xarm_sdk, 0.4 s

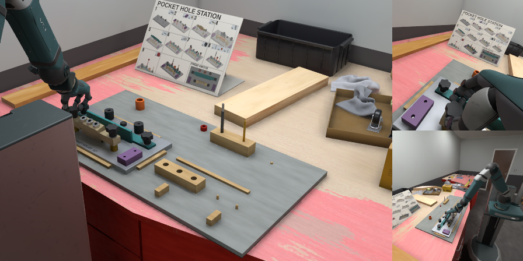R 352 -471 108, 39 1 -92, 2 -100 0, 27, tips 13 26 124, 25 67 126, 6 70 125. Base. Camera -736 309 779, 53 -68 -50, -78 -62 1
arm.set_servo_cartesian([352.1, -470.9, 108.1, 180.0, -22.8, 1.2])
arm.set_gripper_position(243)
arm.move_thumb(12.8, 25.7, 123.9)
arm.move_index(25.4, 66.6, 126.1)
arm.move_middle(5.8, 69.7, 125.1)
base.move(0.0, 0.0, 0.0)

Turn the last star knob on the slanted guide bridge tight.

arm.set_servo_cartesian([349.5, -471.2, 108.3, 180.1, -22.9, 0.9])
arm.set_gripper_position(382)
arm.move_thumb(14.7, 18.4, 123.8)
arm.move_index(23.6, 76.6, 124.8)
arm.move_middle(6.6, 75.8, 125.0)
